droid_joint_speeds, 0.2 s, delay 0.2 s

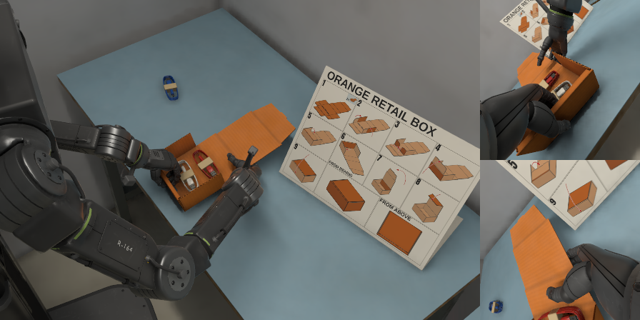R joints 27 13 -49 69 65 -36 73, 515 68 860, -11 96 -24, 72 -9 -69, 40, tips 13 17 105, 18 78 105, 3 61 105, -11 61 102, -23 61 92. L joints -18 19 -34 118 -21 -61 43, 339 97 823, 5 0 -100, -100 4 -5, 10, tips 13 -28 104, 18 -52 105, 4 -49 104, -10 -47 102, -23 -49 92. Torso joints 840. Base. Camera 161 -747 1878, 27 60 -75, 91 -41 0

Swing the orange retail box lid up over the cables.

[0.03, -0.03, 0.02, -0.10, 0.14, 0.03, -0.20, 0.64, 0.003, 0.040, -0.012, -0.003, -0.025, 0.000, 0.000, -0.007, -0.006, 0.000, 0.030, 0.000, 0.000, 0.032, 0.000, 0.06, -0.14, 0.02, -0.11, 0.04, -0.17, 0.01, 0.67, 0.000, 0.006, 0.000, 0.000, 0.000, 0.000, 0.000, -0.018, 0.002, 0.000, -0.022, 0.000, 0.000, -0.016, 0.000, 0.000, 0.000, 0.000, 0.00]
